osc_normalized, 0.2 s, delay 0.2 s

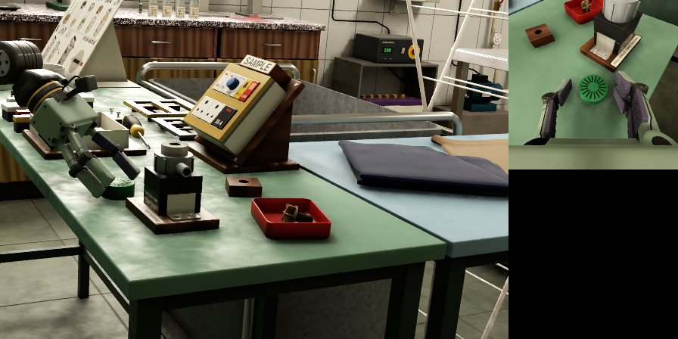R 679 -34 831, 50 -62 -61, -78 -63 0, 72. Base. Camera 317 -1175 1167, 45 86 -25, 89 -45 8

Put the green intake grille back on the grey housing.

[0.000, 0.000, 0.000, 0.000, 0.000, 0.000, 0.32, 0.000, 0.000, 0.000]
